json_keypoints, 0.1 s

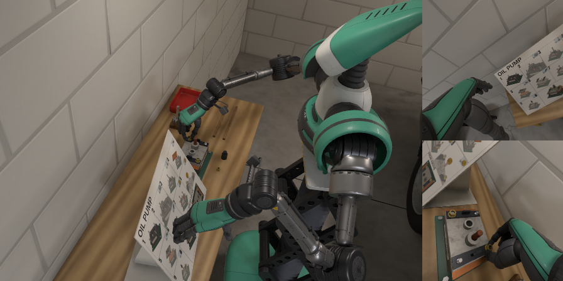R 473 -147 86, 0 0 -100, 84 54 0, 4, tips 15 32 124, 16 58 125, 6 44 74, -10 40 66, -21 39 59. L 373 465 342, 0 0 -100, -100 0 0, 96, tips 15 12 123, 21 -106 124, 4 -106 125, -13 -107 122, -28 -104 102. Base. Camera 390 1023 1132, 0 -74 -67, -99 -9 11
{"right": {"points": [472.6, -147.9, 205.5, 462.7, -153.8, 85.5, 482.7, -140.9, 85.6], "thumb": [15.1, 32.0, 124.3], "index": [16.5, 58.0, 125.3], "middle": [6.2, 43.7, 73.8], "ring": [-9.9, 40.2, 65.8], "little": [-21.3, 39.4, 59.5]}, "left": {"points": [372.7, 465.3, 462.1, 314.8, 465.4, 342.0, 430.8, 465.4, 342.2], "thumb": [15.0, 12.0, 123.1], "index": [21.1, -105.6, 124.2], "middle": [4.0, -106.2, 125.3], "ring": [-12.6, -106.9, 121.5], "little": [-28.1, -104.4, 102.2]}, "base": [0.0, 0.0, 0.000]}

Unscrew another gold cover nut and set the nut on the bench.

{"right": {"points": [472.7, -146.0, 204.8, 466.1, -154.3, 84.9, 478.5, -138.5, 84.8], "thumb": [16.6, 50.4, 118.2], "index": [18.9, 42.7, 118.9], "middle": [6.2, 43.6, 70.7], "ring": [-9.9, 40.2, 62.7], "little": [-20.7, 39.4, 56.7]}, "left": {"points": [372.8, 465.4, 461.9, 315.0, 465.6, 341.9, 431.0, 465.5, 342.0]}}
